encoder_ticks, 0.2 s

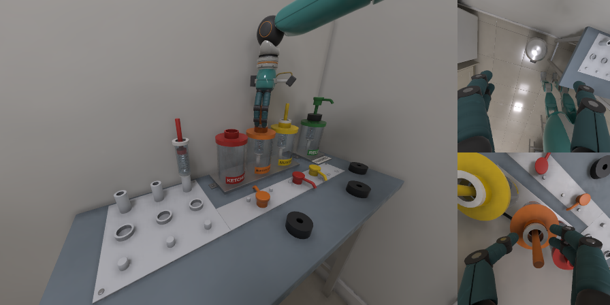R joints 94 92 -96 86 108 -75 -106, 452 -494 187, -2 3 -100, -44 90 4, 50, tips 0 -34 145, 12 34 147, -12 33 146. L joints 116 75 -86 88 -68 98 -51, 490 290 369, 0 0 -100, 0 -100 0, 126, tips 0 75 145, 12 -74 147, -12 -74 147. Torso joints 472. Base. Head -45 24. Camera 174 -65 294, 65 -64 -41, -70 -71 0
3120,3099,961,3029,3279,1192,840,50,0,-34,145,12,34,147,-12,33,146,3373,2896,1073,3050,1275,3159,1464,126,0,75,145,12,-74,147,-12,-74,147,472,0,0,2048,1540,2320

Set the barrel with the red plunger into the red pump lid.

3142,3116,977,3040,3280,1153,846,50,0,-33,145,12,33,147,-12,32,146,3373,2896,1073,3050,1275,3158,1464,126,0,75,145,12,-74,147,-12,-74,147,472,0,0,2048,1541,2321
